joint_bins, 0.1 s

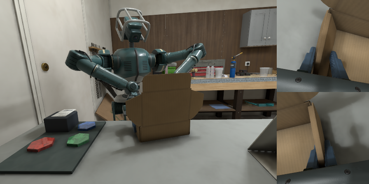R joints 94 29 -122 107 -129 61 -80, 496 -124 27, 47 -4 -88, -9 -100 -1, 9. L joints 101 26 -127 104 -119 50 -90, 507 95 45, 44 -8 -90, -8 -100 5, 33. Torso joints 428. Base. Camera 1067 -289 331, -93 29 -20, 31 95 -4

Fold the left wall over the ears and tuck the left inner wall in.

128 128 128 128 128 128 128 0 126 128 127 128 124 129 130 68 128 128 128 128
